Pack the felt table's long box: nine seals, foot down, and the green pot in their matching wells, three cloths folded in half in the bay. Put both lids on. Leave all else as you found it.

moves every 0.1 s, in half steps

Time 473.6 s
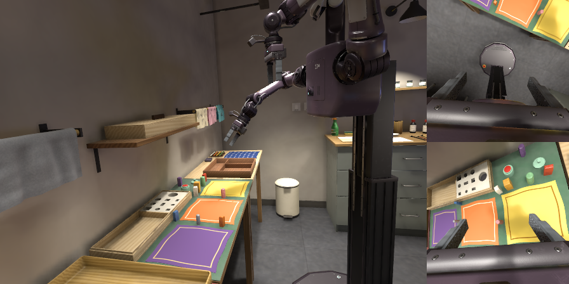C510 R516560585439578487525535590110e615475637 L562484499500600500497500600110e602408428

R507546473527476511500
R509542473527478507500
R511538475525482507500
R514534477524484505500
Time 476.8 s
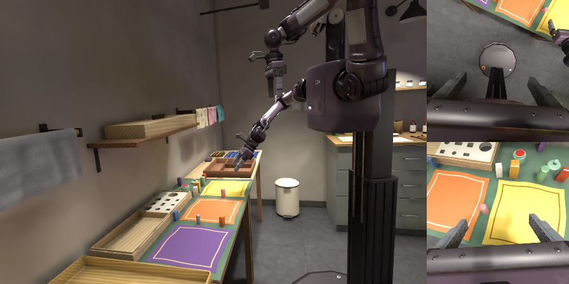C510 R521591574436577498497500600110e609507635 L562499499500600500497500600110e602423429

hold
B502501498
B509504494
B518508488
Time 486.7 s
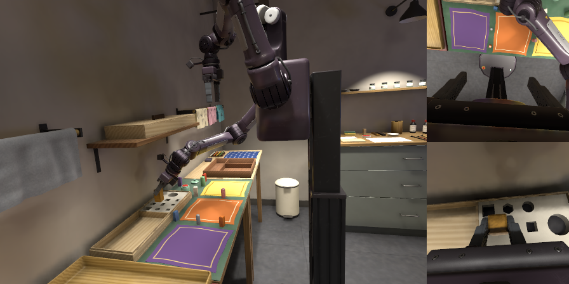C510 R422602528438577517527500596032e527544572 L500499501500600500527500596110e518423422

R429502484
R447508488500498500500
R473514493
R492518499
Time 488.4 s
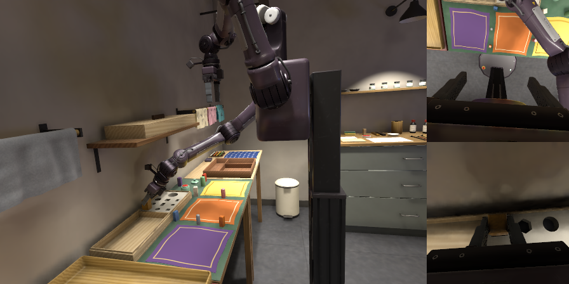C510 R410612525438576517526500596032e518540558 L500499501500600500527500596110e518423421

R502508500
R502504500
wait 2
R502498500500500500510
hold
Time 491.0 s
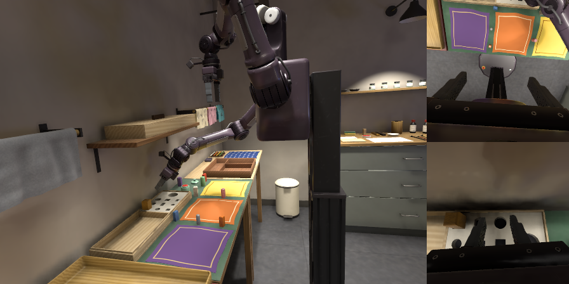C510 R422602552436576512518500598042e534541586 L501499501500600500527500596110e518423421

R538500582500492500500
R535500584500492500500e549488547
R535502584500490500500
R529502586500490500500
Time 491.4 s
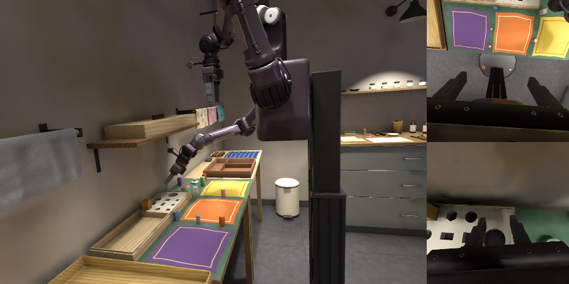C510 R430603570436576508511500599042e545537597 L501499501500600500527500596110e518423421

R523506587500492500500
R517508588500492500500
R513510590500490500500
R509508589500490500500
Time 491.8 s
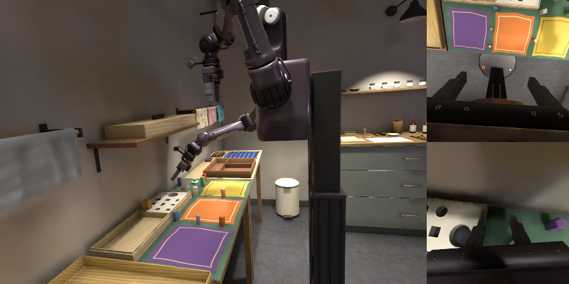C510 R434605590435576503504500600042e551533603 L501499501500600500527500596110e518423422

R507510589500490500500
R505510587500490500500
R505510585500490500500
R506508577500492500500
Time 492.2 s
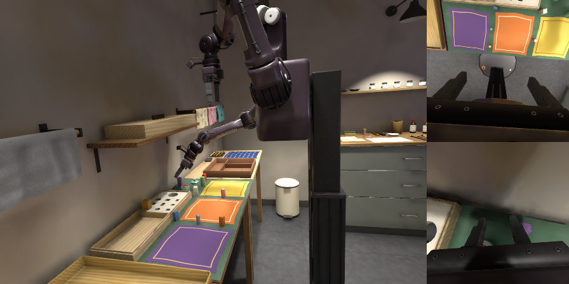C510 R434607610436576498496500600042e551529605 L501499501500600500527500596110e518423421

R505508563500494500500
R503504545500494500500
R503500528
R503498512
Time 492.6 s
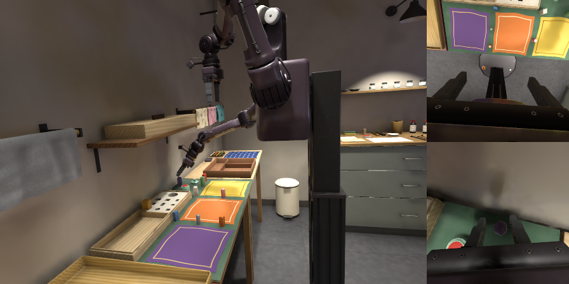C510 R435609621436576495492501600042e547528605 L500499501500600500527500596110e518423421

R502498502502500500500
hold
hold
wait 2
R500496496
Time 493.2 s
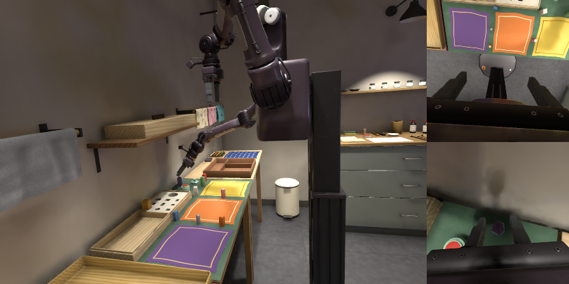C510 R435609622436577495492500600042e547528605 L501499501500600500527500596110e518423421

hold
hold
hold
R502510496500500500496
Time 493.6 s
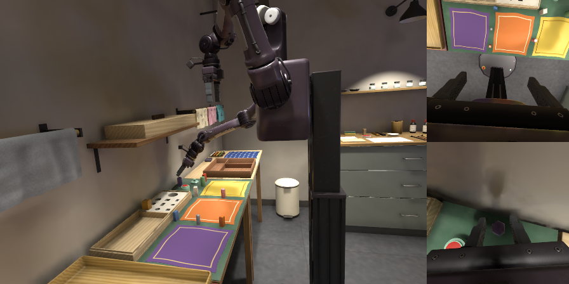C510 R435609622436576495492500600042e547528605 L501499501500600500527500596110e518423421

R502522496
R502528496
R502526498
R504524498
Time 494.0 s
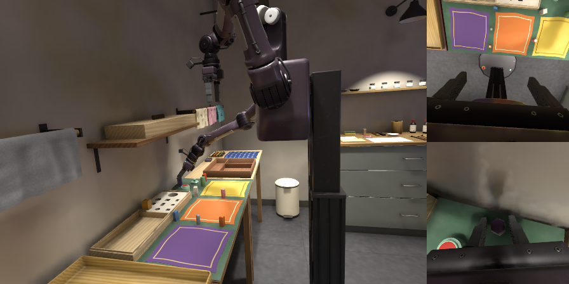C510 R435616622436577495492500600038e545530602 L500499501500600500527500596110e518423421

R504518496
R502508496
hold
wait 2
R502498498500500500462
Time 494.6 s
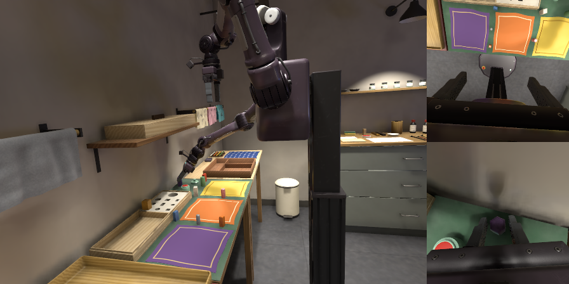C510 R435618621436577495492500600038e544531601 L501499501500600500527500596110e518423421

hold
R502496496
R502496496
hold
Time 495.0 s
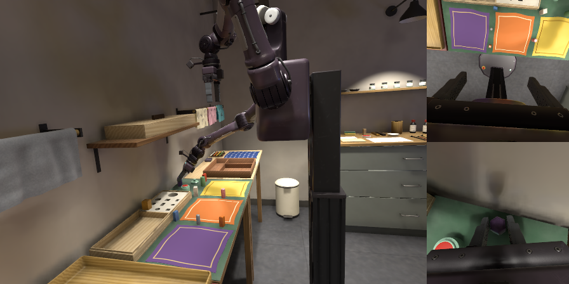C510 R435618621436577495492500600026e544531601 L501499501500600500527500596110e518423421

hold
hold
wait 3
R504486496500504500500
R507474493500508500500
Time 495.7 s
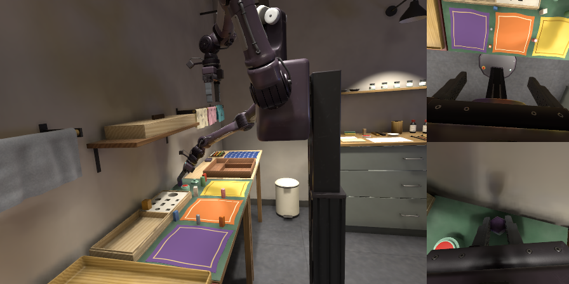C510 R435617621436577496493500600025e545531602 L500499501500600500527500596110e518423421

R510458485500512500500
R513448469500514500500
R518452444500512502500
R518464422500510502500
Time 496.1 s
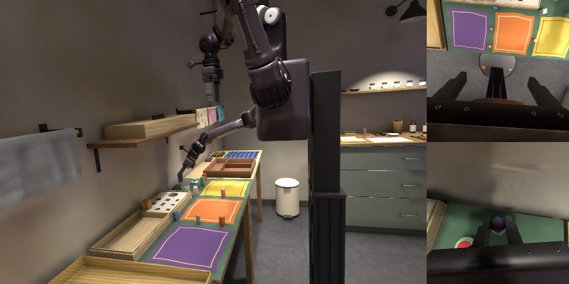C510 R438608615436576502503500600025e554529607 L501499501500600500527500596110e518423421

R515474411500510500500
R508476410500508500500
R500482407500508500500
R492488407500510500500
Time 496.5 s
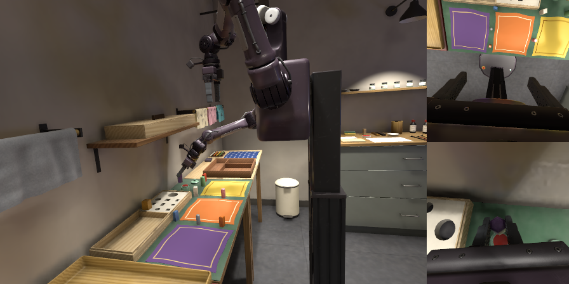C510 R440603595436576506510500600025e557530607 L501499501500600500527500596110e518423421

R484494408500510500500
R480496407500510500500e464534464
R478498407500508500500e460534458
R477498409500508500500
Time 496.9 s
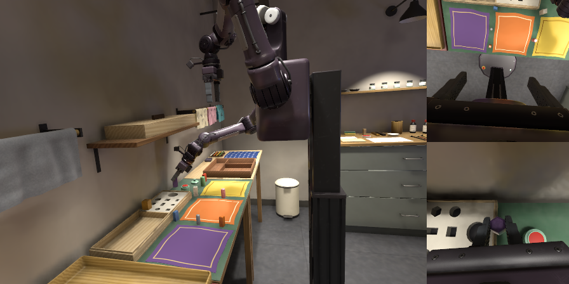C510 R435603575437577511517500599025e550537600 L500499501500600500527500596110e518423422

R477498411500508500500
R477498409502510500500
R473496411502510502500
R467498414500508500500
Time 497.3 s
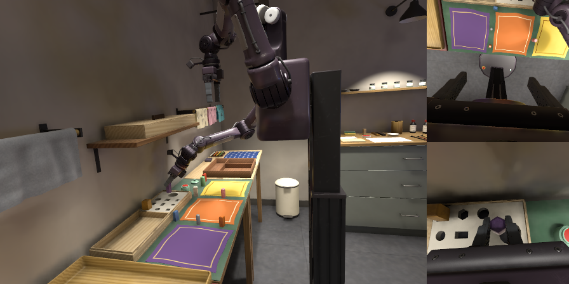C510 R429603556437576516524500597025e541542589 L501499501500600500527500596110e518423422

R456502423500506500500
R445502432
R445502448
R452502463
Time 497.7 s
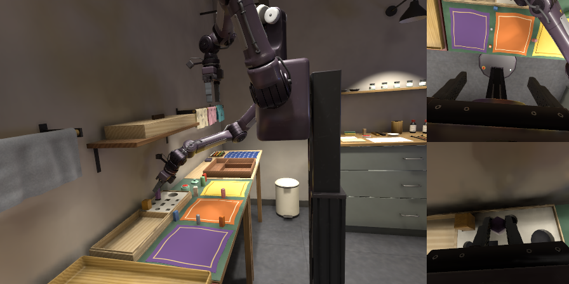C510 R418604541438577518527500596025e528542576 L500499501500600500527500596110e518423422

R468508479
R485512488
R496516496
R500514498
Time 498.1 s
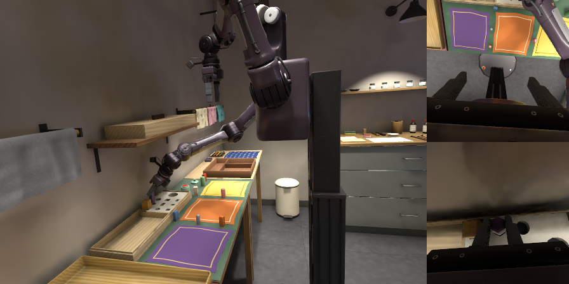C510 R413607538438576517527500596025e524541570 L500499501500600500527500596110e518423421

R502508498
hold
hold
R504498500
hold
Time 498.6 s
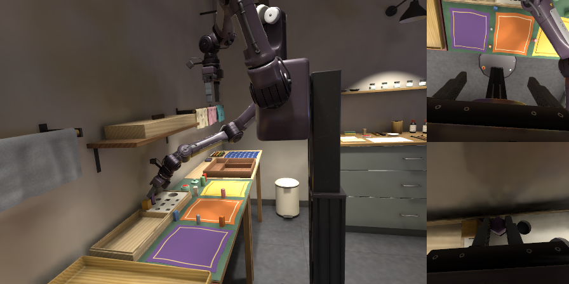C510 R413608538438576517526500596025e523541570 L500499501500600500527500596110e518423421

hold
R502500500
R502502502
R502504500
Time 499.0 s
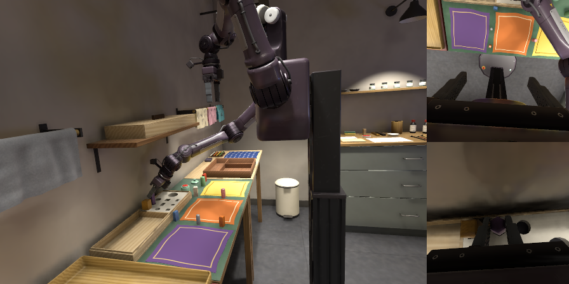C510 R413609538438576517527500596025e524541570 L500499501500600500527500596110e518423421

R504508500
R504510500
R502512500
R502512498
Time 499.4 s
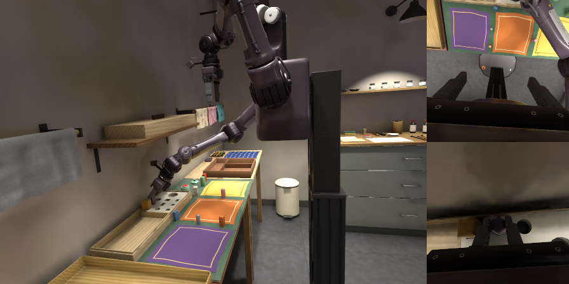C510 R413611538438576517527500596025e523542569 L500499501500600500527500596110e518423421

R502510498
R502508500
R502506500
hold
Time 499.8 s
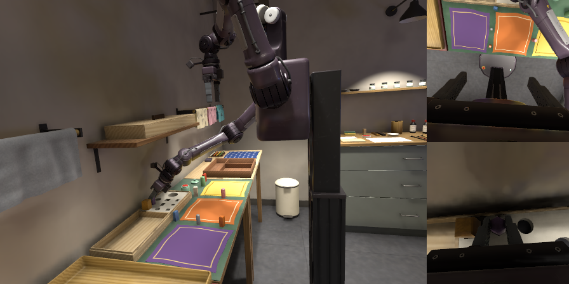C510 R413613538438576517526500596025e523542568 L500499501500600500527500596110e518423422

hold
hold
R504500500500500500514
hold
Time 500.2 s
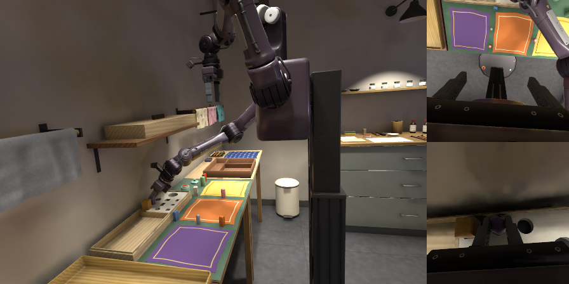C510 R413613538438576517527500596025e523542568 L500499501500600500527500596110e518423422

hold
hold
hold
hold
R500498500
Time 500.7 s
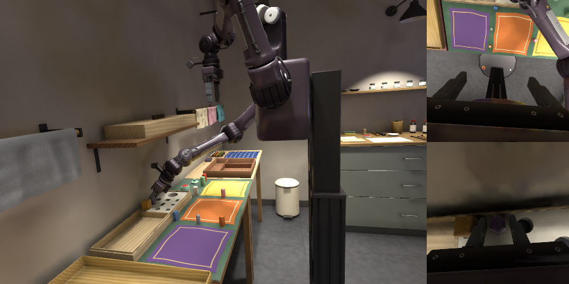C510 R413614538438576517526500596039e523542568 L500499501500600500527500596110e518423422

hold
hold
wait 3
R504498500
hold
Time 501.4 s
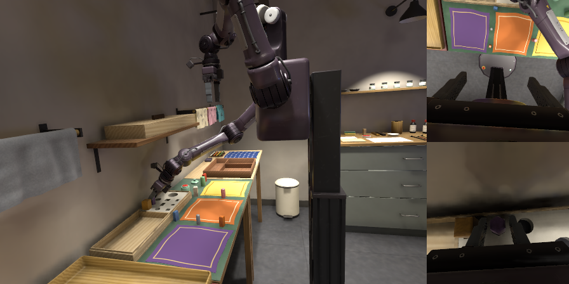C510 R413614538438576517526500596039e523542568 L500499501500600500527500596110e518423421

hold
R502498500
hold
R502496500
R502484500
R504470500
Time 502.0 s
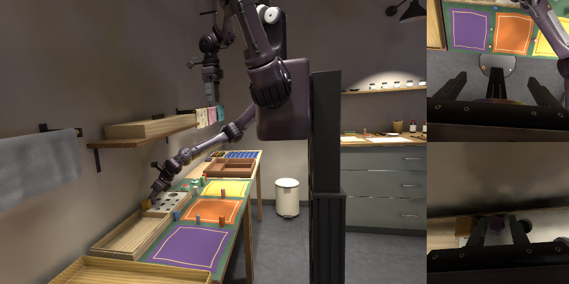C510 R413612539438576517526500596039e523542569 L500499501500600500527500596110e518423421

R510452503
R517444510e517504526
R534460536
R554484562
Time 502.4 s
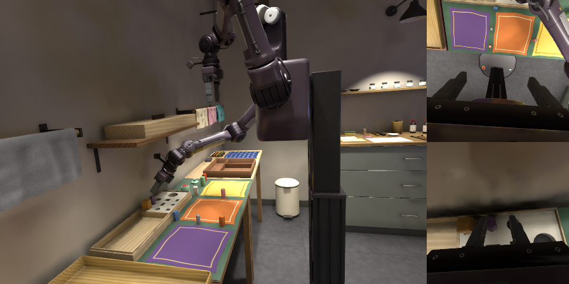C510 R419603544438576517527500596039e528543576 L500499501500600500527500596110e518423421

R562494577
R562498577
R560500577
R560500575
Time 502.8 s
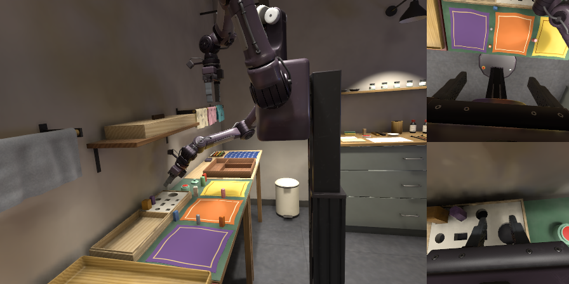C510 R431603559438576517526500596039e542542591 L501499501500600500527500596110e518423422

R560498575
R560500575
R560502575
R558502577
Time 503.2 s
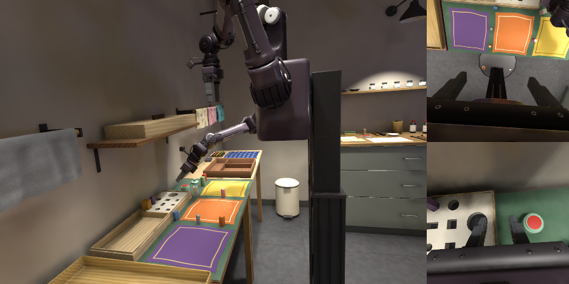C510 R445603578437576517526500596039e556536602 L501499501500600500527500596110e518423422

R558504577
R558506575
R558508575
R558506575
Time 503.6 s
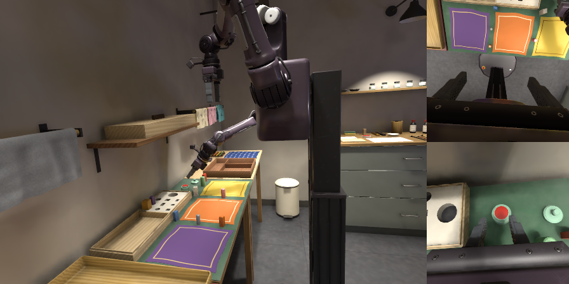C510 R458605595438576517526500596039e569528610 L501499501500600500527500596110e518423422

R558506575
R558506575
R555510568
R546516559
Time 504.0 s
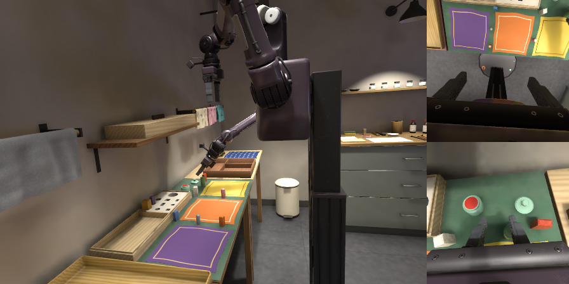C510 R470607611438576517526500596039e579518614 L501499501500600500527500596110e518423421

R530526537
R514534516
R504532500
R502528498
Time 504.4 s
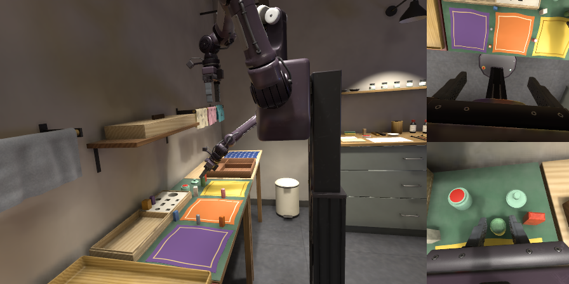C510 R473614615438576517526500596039e580519614 L500499501500600500527500596110e518423421

R502522498
R502518498
R502510500
hold
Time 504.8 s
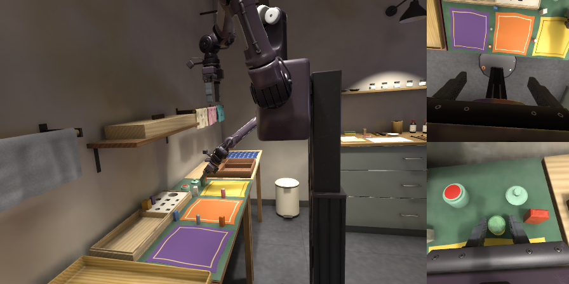C510 R473618615438576517526500596039e579521613 L501499501500600500527500596110e518423421

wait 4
R500498496
hold
hold
hold
R500496498500500500461
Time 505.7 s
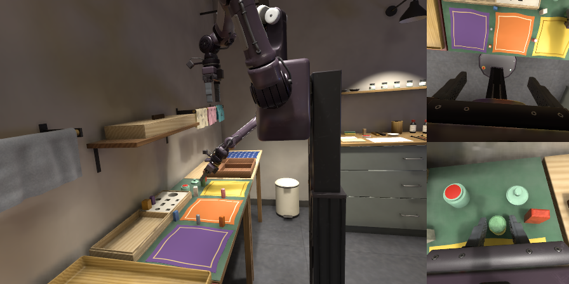C510 R473618615438576517527500596039e579522613 L501499501500600500527500596110e518423421

hold
hold
hold
hold
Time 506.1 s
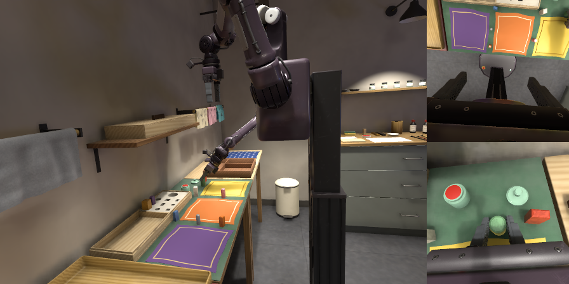C510 R472617615438576517527500596030e579522613 L501499501500600500527500596110e518423421

hold
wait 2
R500486498
R500470498
R496448496
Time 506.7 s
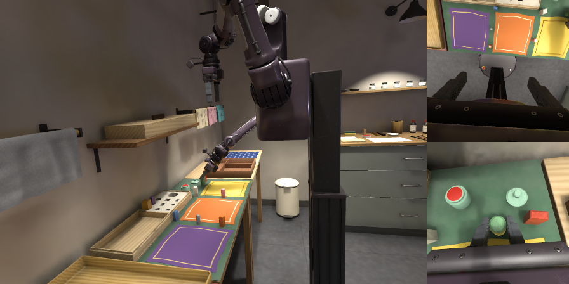C510 R472615615438576517527500596029e580520614 L500499501500600500527500596110e518423421

R493434489
R473442467
R454460443
R443480428
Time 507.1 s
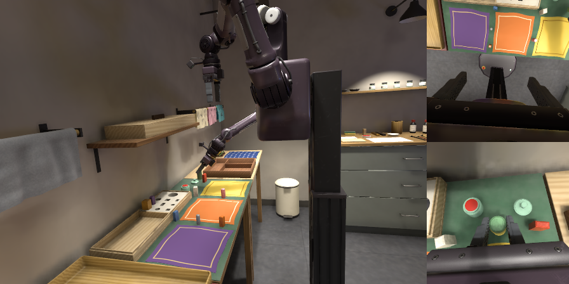C510 R467604608438576517526500596029e578518614 L501499501500600500527500596110e518423421

R440490423
R438496421
R440496421
R440496421
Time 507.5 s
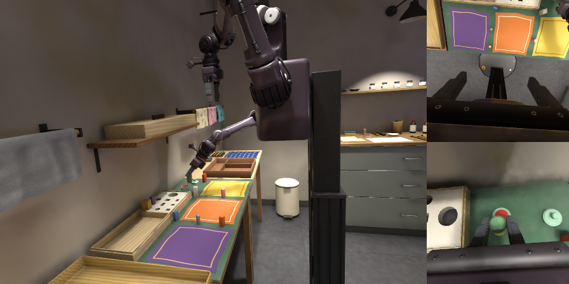C510 R453603592438576517527500596029e567529609 L500499501500600500527500596110e518423421

R440496423
R440496423
R440496421
R440496423
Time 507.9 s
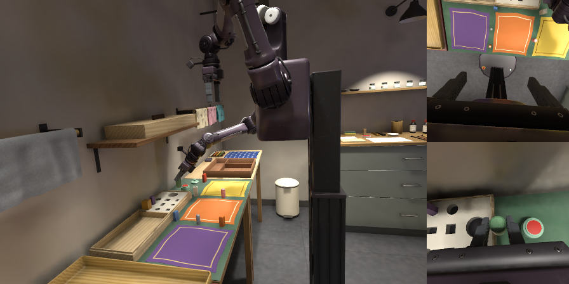C510 R439603575438577517526500596029e552537600 L500499501500600500527500596110e518423422

R438498425
R435500427
R437500429
R444500440
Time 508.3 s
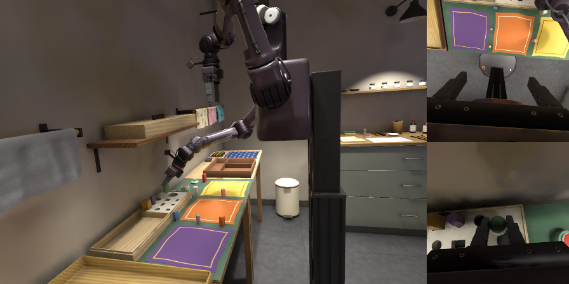C510 R425603559438577517527500596029e537541588 L500499501500600500527500596110e518423422

R453502451
R470508465
R484512480
R495516491
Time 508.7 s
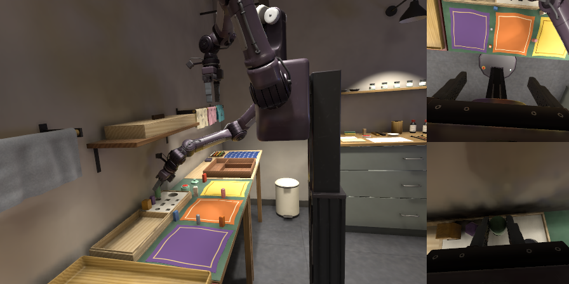C510 R417605552438577517527500596029e530541580 L500499501500600500527500596110e518423422

R500514498
R502508500
hold
hold
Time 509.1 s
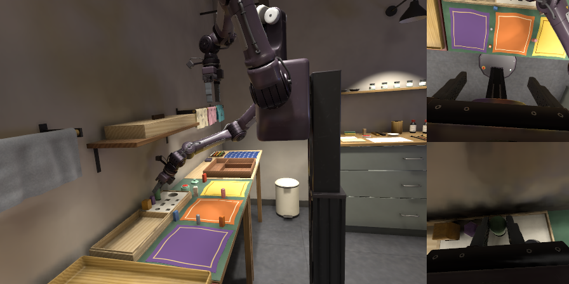C510 R416608551438576517527500596029e529541579 L500499501500600500527500596110e518423421

hold
hold
hold
R504498500
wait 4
R502500498
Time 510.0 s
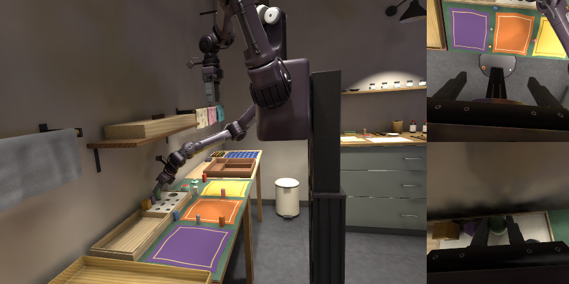C510 R417608551438576517526500596029e529541579 L500499501500600500527500596110e518423421

R502504498
R502506498
R502508500
R502510500e499506490
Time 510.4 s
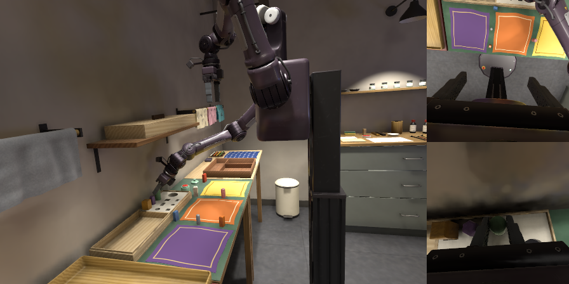C510 R417610551438576517526500596029e529542579 L500499501500600500527500596110e518423422

R502510498e499506490
R502510498e497504490
R502510498
R502508500
